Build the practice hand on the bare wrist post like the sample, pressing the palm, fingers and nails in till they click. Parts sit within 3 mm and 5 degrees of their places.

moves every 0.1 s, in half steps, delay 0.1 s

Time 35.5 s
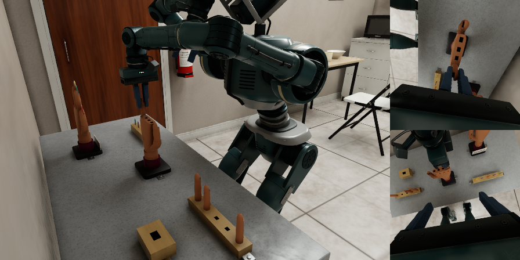C524 R485539491463591480452500587110e461497562 L452572465501600500414500449014e514516423

L500524500
L499532498
L499532498
L499530498
L499520498
L499510498
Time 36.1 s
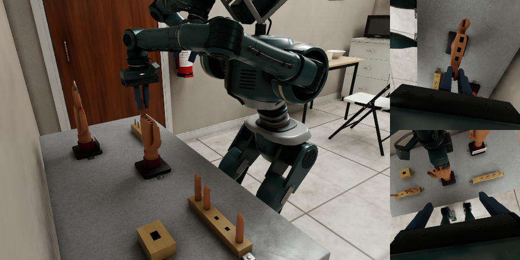C524 R485539491463591480452500587110e461497562 L452573465500600500414500448014e513516423

L499508498
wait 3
L499502498
L499498498
L499496498
hold
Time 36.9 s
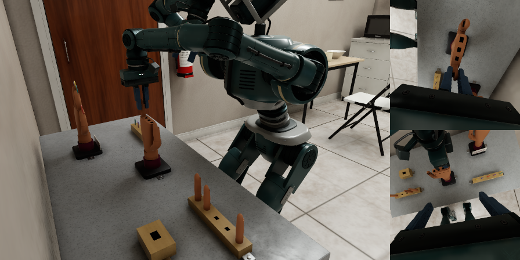C524 R485539491463591480452500587110e461497562 L452573465500600500414500448014e513516423

hold
L499496498500500500522
hold
hold
hold
hold
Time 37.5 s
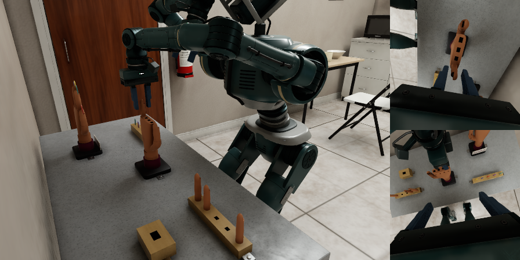C524 R485539491463591480451500587110e461497562 L451572465500600500414500448036e514516423

hold
L505500492
L513496480
L527494461500500500504
L543494438e543484441
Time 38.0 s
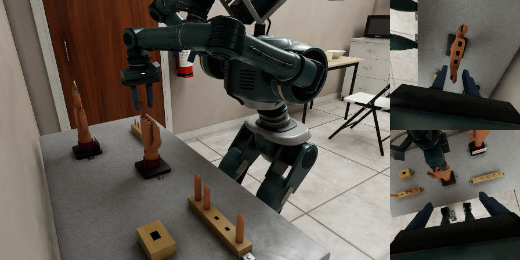C524 R484539491463591480451500587110e461497562 L453572462500600500414500449036e515516421

L555500424e559486429
L563508414e566496421
L563516414e568504425
L562520412
L563524414
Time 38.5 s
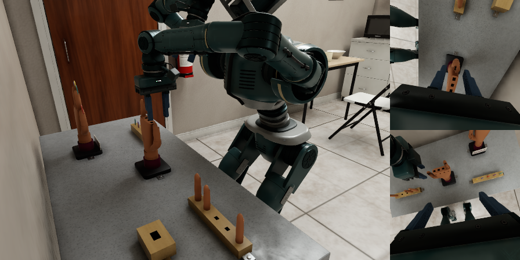C524 R485539491463591480451500587110e461497562 L469574440500600500414500449040e530514401

L562522412
L562522412
L562522412e581516457
L562522412
L560522413
